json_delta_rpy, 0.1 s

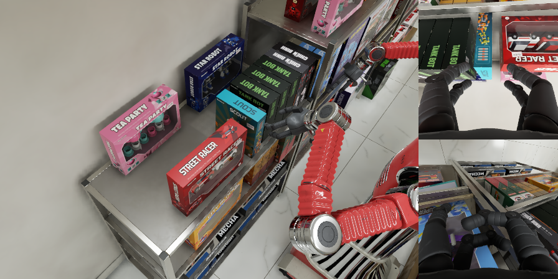R 478 -300 345, 28 48 -83, -11 87 47, 36, tips 18 -74 147, 18 -22 98, -18 74 147, -18 22 98. L 491 247 590, 72 -6 -70, 8 100 -1, 65, tips 18 40 146, 18 -40 147, -18 -40 147, -18 40 147. Camera 182 963 1472, 40 -46 -79, -76 -65 0

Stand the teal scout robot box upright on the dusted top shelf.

{"left": {"position": {"x": -1.9, "y": 0.9, "z": 1.5}}}
